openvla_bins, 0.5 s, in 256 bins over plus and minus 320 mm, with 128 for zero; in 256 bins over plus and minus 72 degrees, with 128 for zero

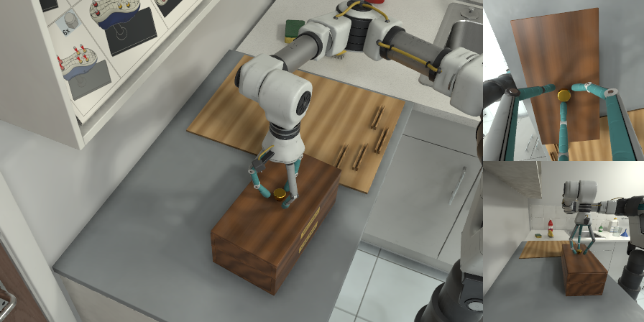R 85 75 1203, 1 67 74, -35 -70 63, 41, tips 0 -27 200, 23 13 200, -23 13 200. Base. Camera 1087, 0 -67 -74

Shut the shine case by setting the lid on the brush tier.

129 114 112 128 128 128 59 128 128 128 128 128 128 128 128 128 128 128 128
